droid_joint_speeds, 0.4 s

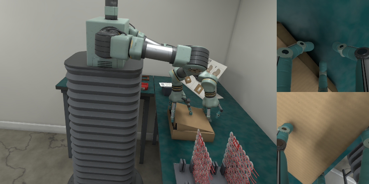R joints 88 8 -123 107 -133 72 88, 423 -10 82, 16 0 -99, -99 -1 -16, 142, tips 0 -74 150, 71 38 147, -74 36 146. L joints 71 4 -98 51 -132 73 35, 641 34 45, 26 0 -97, 97 0 26, 46, tips 0 31 147, 26 -15 146, -27 -16 147. Torso joints 468. Base. Camera 192 -1054 661, -1 91 -41, 100 4 7

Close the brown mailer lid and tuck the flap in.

[0.00, -0.01, -0.01, 0.02, -0.06, 0.01, 0.05, 0.10, 0.000, -0.021, -0.009, 0.000, 0.002, 0.001, 0.003, -0.003, 0.002, 0.00, 0.01, 0.00, 0.02, -0.01, 0.00, 0.02, 0.64, 0.000, 0.000, 0.000, 0.001, -0.003, 0.002, 0.000, 0.000, 0.000, 0.001, 0.000, 0.000, 0.000]
